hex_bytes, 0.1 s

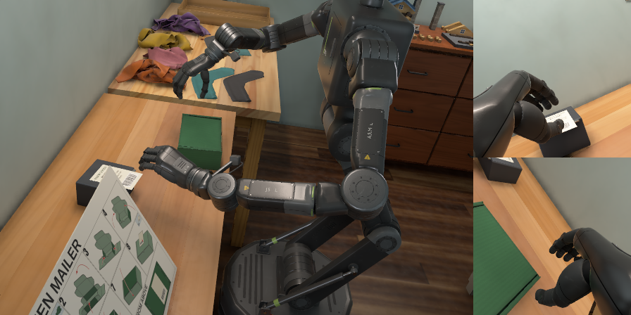R -66 628 1354, -6 100 -3, -90 -7 -42, 64, tips 14 7 124, 21 86 125, 4 87 125, -13 87 122, -28 88 110. L -119 642 942, -58 61 55, 66 74 -13, 24, tips 15 -27 124, 21 -66 125, 4 -66 125, -12 -67 122, -27 -69 109. Base. Camera 1580, 7 53 84, 99 -13 0

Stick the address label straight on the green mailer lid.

80080080080080080055C8008008008008008008008008008008008008008008007B98888628CB81B86CC08800800800800800800800800800800800800800800800800800800
